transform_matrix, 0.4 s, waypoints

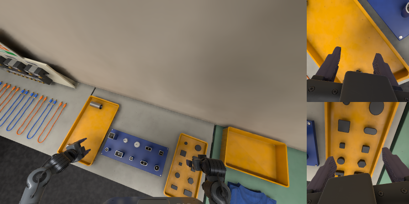R 140 -249 173, 0 0 -100, 0 -100 0, 94. L 235 434 124, 40 -3 -92, -88 -30 -37, 66. Base. Head 0 69. Camera 216 0 941, 36 0 -93, 0 -100 0
right matrix: 1.000 0.000 0.000 0.140 0.000 -1.000 0.001 -0.249 0.000 -0.001 -1.000 0.173; gripper: 0.094
left matrix: 0.266 -0.876 0.402 0.235 -0.952 -0.303 -0.031 0.434 0.149 -0.374 -0.915 0.124; gripper: 0.066
base: 0.000 0.000 0.000
head: -0.001 1.201

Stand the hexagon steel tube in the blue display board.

right matrix: 1.000 0.000 0.000 0.140 0.000 -1.000 0.001 -0.250 0.000 -0.001 -1.000 0.173
left matrix: 0.049 -0.953 0.299 0.212 -0.969 0.026 0.244 0.524 -0.241 -0.302 -0.922 0.124
